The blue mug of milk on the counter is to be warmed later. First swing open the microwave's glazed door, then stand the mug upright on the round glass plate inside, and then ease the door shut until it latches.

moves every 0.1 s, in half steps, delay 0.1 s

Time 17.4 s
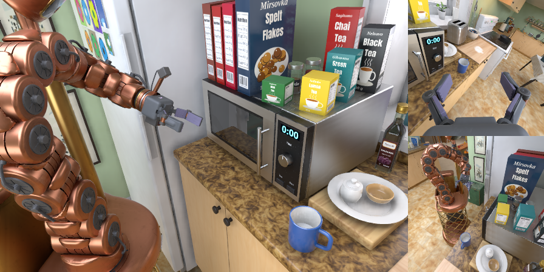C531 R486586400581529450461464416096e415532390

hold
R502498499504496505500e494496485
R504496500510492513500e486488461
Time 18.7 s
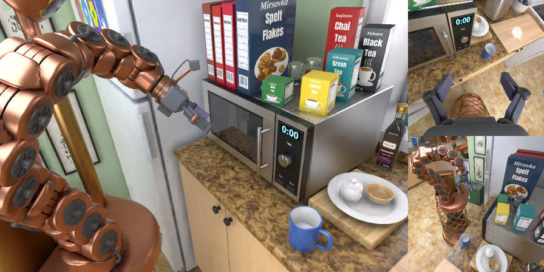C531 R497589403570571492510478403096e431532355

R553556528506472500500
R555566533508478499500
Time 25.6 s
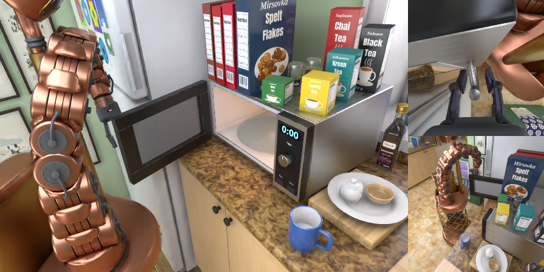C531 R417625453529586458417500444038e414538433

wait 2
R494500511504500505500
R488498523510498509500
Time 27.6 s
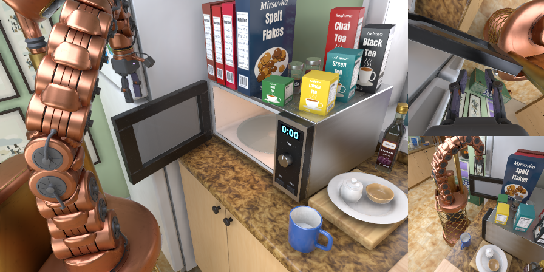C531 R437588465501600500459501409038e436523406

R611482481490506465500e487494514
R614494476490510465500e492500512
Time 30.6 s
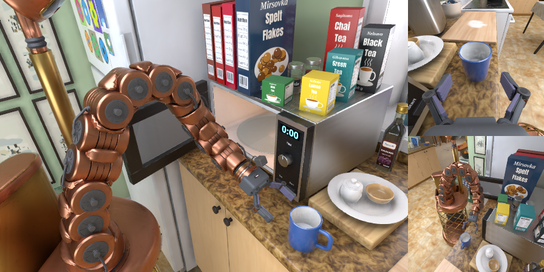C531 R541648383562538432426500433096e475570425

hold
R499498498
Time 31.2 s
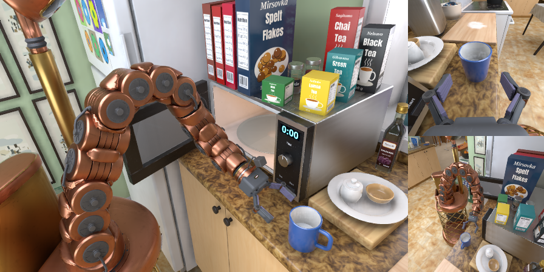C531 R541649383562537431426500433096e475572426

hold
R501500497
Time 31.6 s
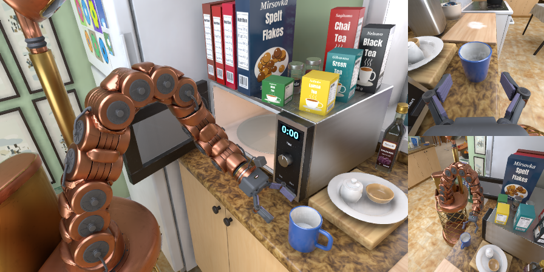C531 R541649383562537431426500433096e476571425

R504500494e517500478
R505500496496498500500e516502476
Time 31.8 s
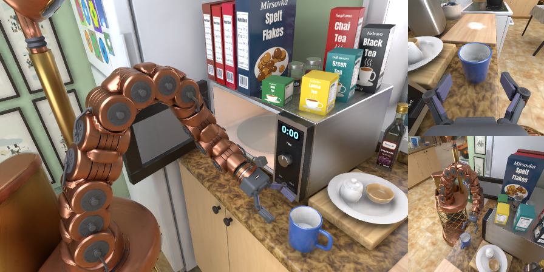C531 R542648382562537431426499433096e478571422

R505500496496498500500e518502471
R507500495496498502500e520504470
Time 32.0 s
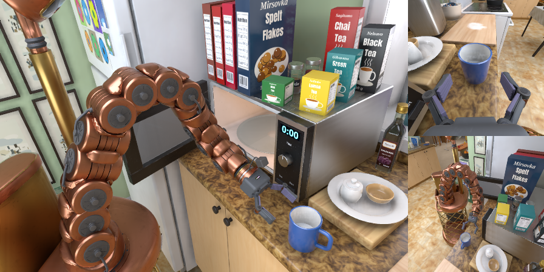C531 R542648382562536431426498432096e479571420

R508500492496498500500e519508468
R508502494e521512467
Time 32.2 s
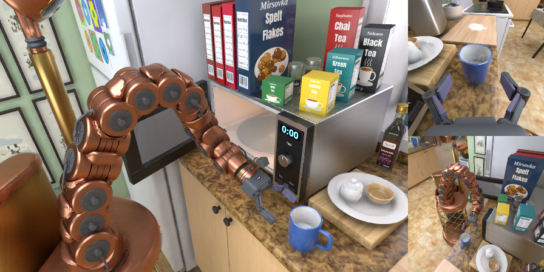C531 R543648381563535431427496432096e481571416

R507504497497498497500e520516465
R507504495e520518465
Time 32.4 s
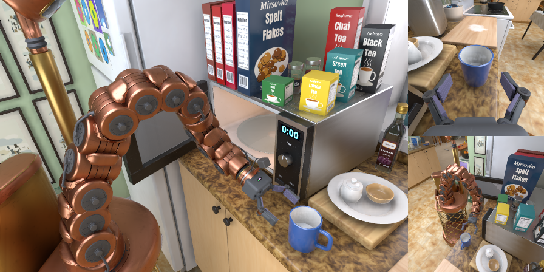C531 R544649381563534431427496431096e483572413

R507506495498500496500e518520466
R505504496e516522467
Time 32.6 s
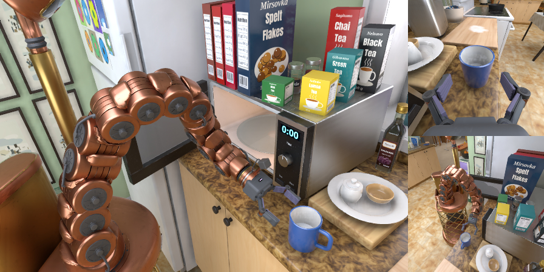C531 R545649380564533431428496431096e485574409

R504506498498500496500e515524468
R503506497498500494500e514528470
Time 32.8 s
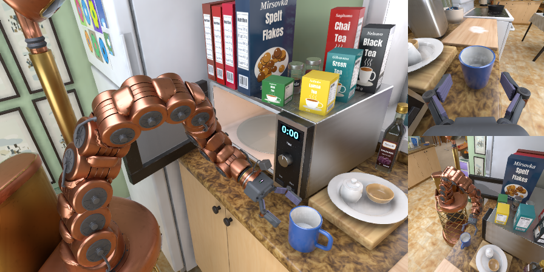C531 R545650380564532430427496431096e487576405

R503508497500502494500e511526476
R501506497e509524479
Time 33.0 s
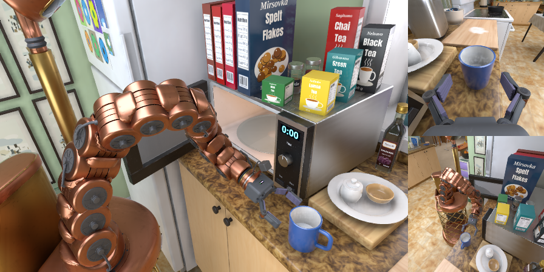C531 R545650379565531430427497431096e489579402

R501504497498502496500e507524482
R498504496498502496500e504520483
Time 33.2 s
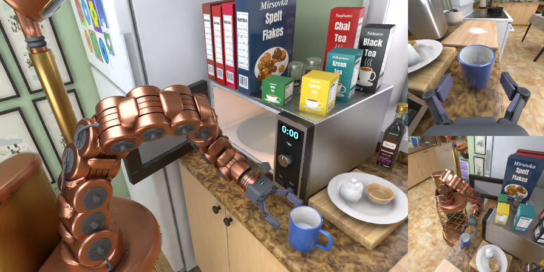C531 R546651379565529430427498432096e489581399

R498504496e503516488
R499504498501502497500e502512490
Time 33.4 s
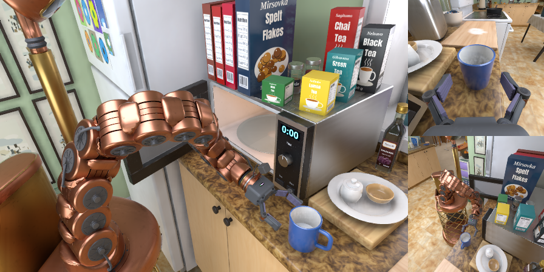C531 R546651379564528429426499433096e490584398

hold
hold
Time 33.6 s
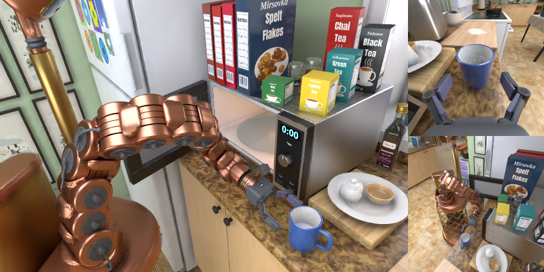C531 R545652379564528429426500433096e490585396

hold
R513506486496500495500e509506511
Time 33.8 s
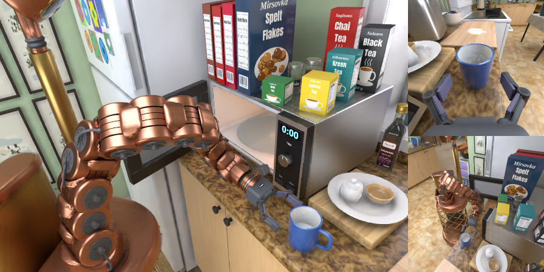C531 R545652379564528428425500433096e490585396

R524514470491500493500e521516524
R532518463491500493500e524516527
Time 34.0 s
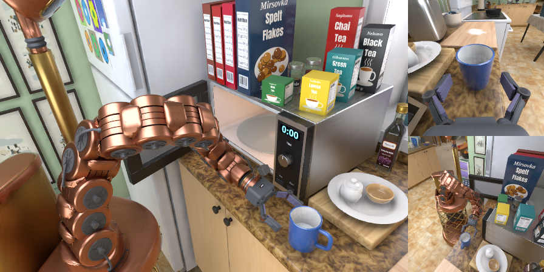C531 R546652377564526428425500433096e491586397

R530516463493500494500e524516520
R524510470e518510506
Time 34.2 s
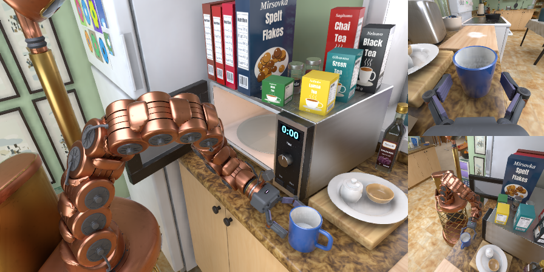C531 R550654374565522427425500433096e494587400

R517506478
R509504490500498500500
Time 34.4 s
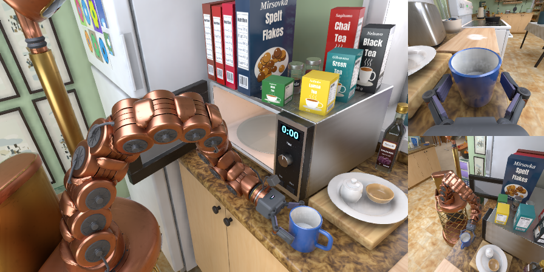C531 R553655370565519427425500434096e496589401

hold
hold
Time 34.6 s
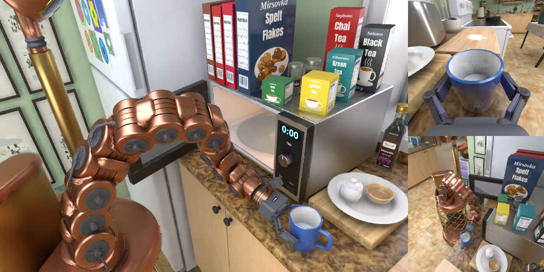C531 R554656369566519427426500433096e496589400

R499500498500500500460
R499500498500500500460
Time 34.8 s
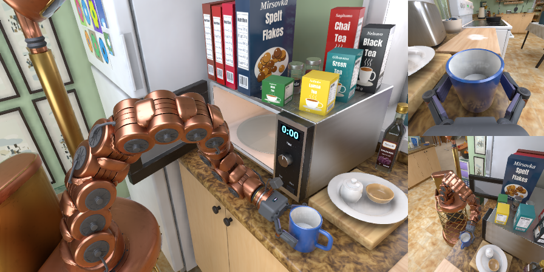C531 R554656369566519427426500433096e496589400

R501500497500500500460
R502500499500500500460
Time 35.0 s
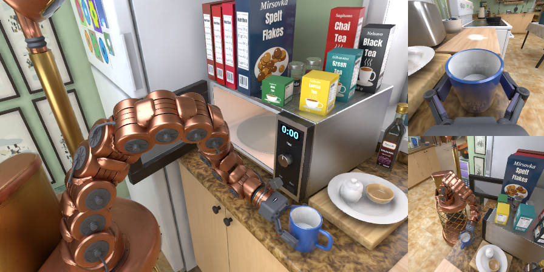C531 R554656369566519427426500433092e496589400

R500500500500500500460
R498500501500500500460
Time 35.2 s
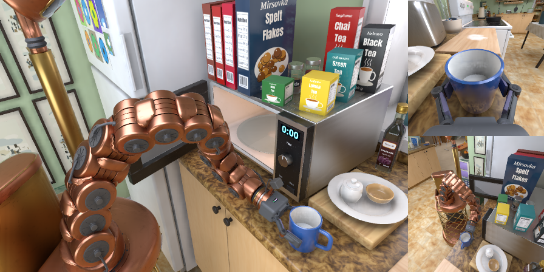C531 R554656369566519427426500433076e497589400

R498500501500500500490
R500500500500500500490
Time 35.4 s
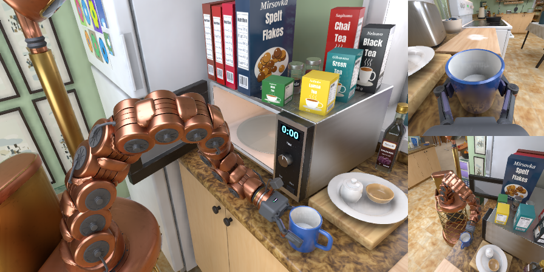C531 R554656369566519427426500433076e497589400

R500500500500500500490
hold
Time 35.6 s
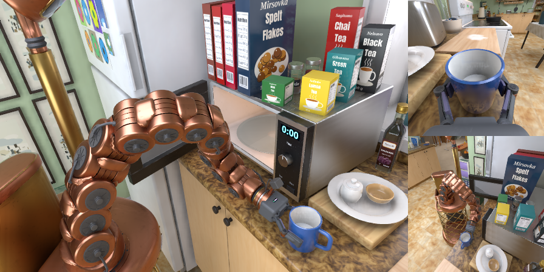C531 R554656369566519427426500433076e497589400

hold
hold
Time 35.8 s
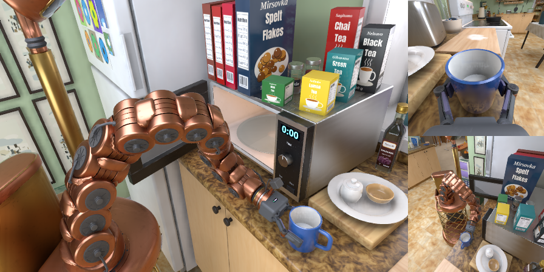C531 R554656369566519427426500433076e497589400

hold
R496486502
R492470506
